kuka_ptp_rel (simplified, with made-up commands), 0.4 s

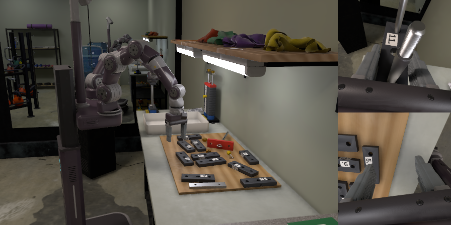R joints 52 18 33 88 0 41 -149, 306 -499 177, 0 1 -100, -99 -13 0, 70. L joints 19 36 26 65 99 -47 114, 572 533 283, 21 84 -50, 97 -25 -1, 50. Torso joints 786. Base. Camera -260 -1709 662, 39 88 -26, 92 -40 0

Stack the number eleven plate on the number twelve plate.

L: PTP_REL {A1 -0.11, A2 12.25, A3 5.72, A4 -7.65, A5 -9.50, A6 0.38, A7 14.06}
L: GRIP(39.3)
